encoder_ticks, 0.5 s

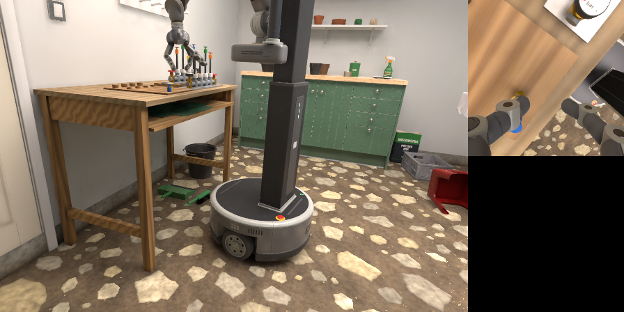R joints -59 23 -30 123 3 47 142, 415 226 967, -4 -4 -100, -71 -70 6, 41, tips 0 -34 176, 30 122 159, 0 31 178, -30 125 157. Torso joints 801. Base. Camera -606 1357 999, 48 -81 -32, -85 -52 5
1372,2308,1709,3453,2085,2586,3665,41,0,-34,176,30,122,159,0,31,178,-30,125,157,801,0,0,2048

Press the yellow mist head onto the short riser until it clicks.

1366,2417,1760,3372,2155,2556,3690,41,0,-34,176,30,125,156,0,32,177,-30,125,156,801,0,0,2048
